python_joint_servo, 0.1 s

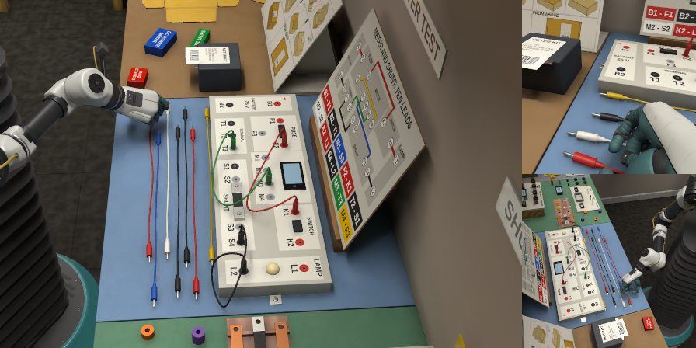R joints -29 16 120 -19 -52 92, 345 -333 29, 48 23 -85, 47 -88 3, 8, tips 18 30 106, 18 64 107, 6 43 74, -10 40 66, -21 39 60. Torso joints 461. Base. Camera -711 -1221 1131, 63 34 -69, 50 -87 3
arm.servo_j([-0.499, 0.277, 2.088, -0.339, -0.913, 1.601])
arm.gripper.move(0.008)
arm.move_thumb(0.018, 0.030, 0.106)
arm.move_index(0.018, 0.064, 0.107)
arm.move_middle(0.006, 0.043, 0.074)
arm.move_ring(-0.010, 0.040, 0.066)
arm.move_little(-0.021, 0.039, 0.060)
torso.move(0.461)
base.move(0.000, 0.000, 0.000)

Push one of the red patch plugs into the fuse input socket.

arm.servo_j([-0.499, 0.281, 2.081, -0.339, -0.907, 1.606])
arm.move_thumb(0.017, 0.030, 0.106)
arm.move_middle(0.006, 0.043, 0.075)
arm.move_ring(-0.010, 0.041, 0.066)
